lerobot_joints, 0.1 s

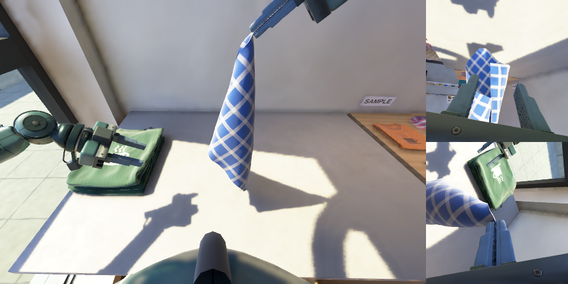R joints 113 42 -73 88 -57 78 -109, 476 -84 1300, 20 70 -69, 17 67 73, 2. L joints 49 74 -52 111 124 -55 -65, 432 205 1014, 18 -81 -56, 98 15 10, 50. Torso joints 404. Base. Head 0 41. Camera 113 0 1339, 75 0 -66, 0 -100 0
{"right_j1.pos": 112.7, "right_j2.pos": 41.8, "right_j3.pos": -72.8, "right_j4.pos": 87.9, "right_j5.pos": -56.6, "right_j6.pos": 77.6, "right_j7.pos": -108.7, "right_grip.pos": 2, "left_j1.pos": 49.2, "left_j2.pos": 73.8, "left_j3.pos": -51.8, "left_j4.pos": 111.4, "left_j5.pos": 123.9, "left_j6.pos": -55.1, "left_j7.pos": -64.6, "left_grip.pos": 45, "t1.pos": 403.7, "forward.pos": 0.0, "left.pos": 0.0, "turn_left.pos": 0.0, "pan.pos": 0.0, "tilt.pos": 41.4}

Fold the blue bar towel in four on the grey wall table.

{"right_j1.pos": 112.1, "right_j2.pos": 39.6, "right_j3.pos": -71.6, "right_j4.pos": 83.9, "right_j5.pos": -54.0, "right_j6.pos": 82.4, "right_j7.pos": -114.6, "right_grip.pos": 0, "left_j1.pos": 45.8, "left_j2.pos": 73.4, "left_j3.pos": -50.7, "left_j4.pos": 110.5, "left_j5.pos": 129.2, "left_j6.pos": -52.6, "left_j7.pos": -69.5, "left_grip.pos": 45, "t1.pos": 403.7, "forward.pos": -0.3, "left.pos": 0.0, "turn_left.pos": 0.0, "pan.pos": 0.0, "tilt.pos": 41.4}
